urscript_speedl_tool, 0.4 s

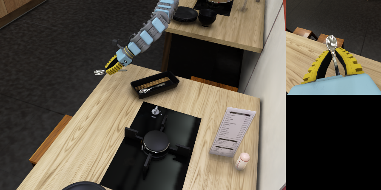R -132 810 1033, -71 68 -17, -24 0 97, 11. Base. Camera 897, 4 68 73, 100 -5 0

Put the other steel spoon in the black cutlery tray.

speedl(in_tool([-0.073, -0.036, -0.082, 0.06, -0.05, -0.05]), a=5)
rq_move(229)
set_base([0.000, 0.000, 0.000])
